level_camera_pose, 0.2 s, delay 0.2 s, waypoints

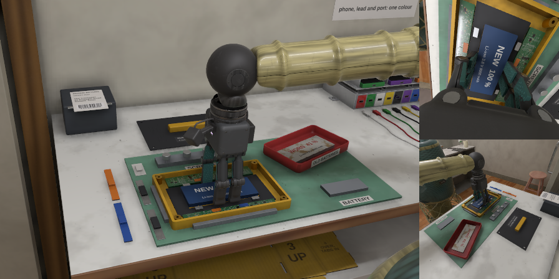R 43 481 717, -3 100 3, -34 -3 94, 56. Camera 513, 2 47 88, 100 -5 0
R511620429497600503466497594056

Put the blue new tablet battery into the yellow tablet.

R511621429500600499466500594050
